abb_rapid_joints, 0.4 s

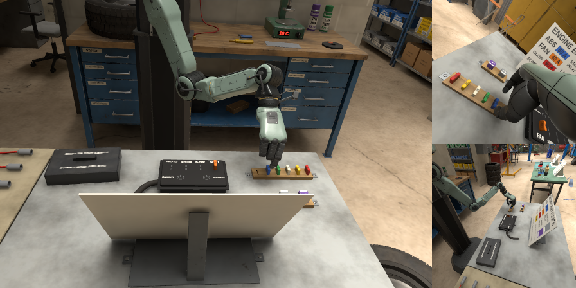R joints -56 24 96 -27 -92 40, 491 458 74, 0 0 -100, 99 13 0, 25, tips 19 26 148, 19 87 150, 8 53 89, -14 48 79. Torso joints 662. Camera 1318 279 665, -83 0 -56, -5 100 7
MoveAbsJ [-55.6,23.6,95.7,-27.0,-92.4,40.5], vmax, fine, tool0;
g_MoveTo 25.0;
Set_thumb [19.1,25.9,148.3];
Set_index [19.3,87.2,150.0];
Set_middle [8.3,52.7,89.2];
Set_ring [-13.5,48.5,79.4];
Set_torso [661.9];

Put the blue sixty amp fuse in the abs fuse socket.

MoveAbsJ [-55.6,22.8,94.3,-26.9,-90.4,41.5], vmax, fine, tool0;
g_MoveTo 25.2;
Set_thumb [19.2,25.9,148.3];
Set_index [18.9,87.1,149.7];
Set_middle [8.3,52.8,89.3];
Set_ring [-13.5,48.5,79.5];
